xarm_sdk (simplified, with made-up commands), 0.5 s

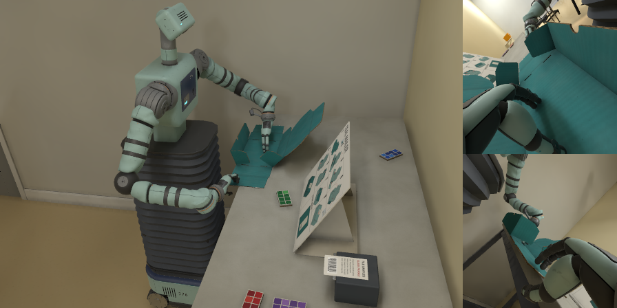R 313 -240 0, 25 65 -72, 27 67 69, 38, tips 13 15 104, 18 65 105, 3 65 105. L 390 83 14, 1 -1 -100, -14 99 -1, 74, tips 13 4 104, 18 -83 105, 4 -81 105. Base. Camera 687 -1552 922, -24 84 -49, 97 23 -7
right.set_servo_cartesian([312.9, -239.5, 0.2, 136.0, -0.2, 158.2])
right.set_gripper_position(399)
right.move_thumb(12.7, 14.5, 104.3)
right.move_index(17.5, 65.0, 105.0)
right.move_middle(3.4, 64.9, 104.9)
left.set_servo_cartesian([389.9, 82.7, 13.7, -179.2, 0.3, -171.7])
left.set_gripper_position(777)
left.move_thumb(12.7, 4.4, 104.4)
left.move_index(17.8, -82.5, 105.2)
left.move_middle(4.1, -81.2, 104.6)
base.move(0.0, 0.0, 0.0)

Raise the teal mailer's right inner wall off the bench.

right.set_servo_cartesian([318.4, -202.9, 8.6, 135.6, -0.2, 158.5])
right.set_gripper_position(364)
right.move_thumb(12.8, 17.0, 104.3)
right.move_index(17.5, 63.0, 105.0)
right.move_middle(3.4, 63.4, 104.9)
left.set_servo_cartesian([389.9, 83.5, 6.7, -179.7, 0.0, -171.6])
left.set_gripper_position(773)
left.move_thumb(12.9, 2.8, 104.7)
left.move_index(17.8, -81.7, 105.1)
left.move_middle(3.8, -82.8, 105.6)
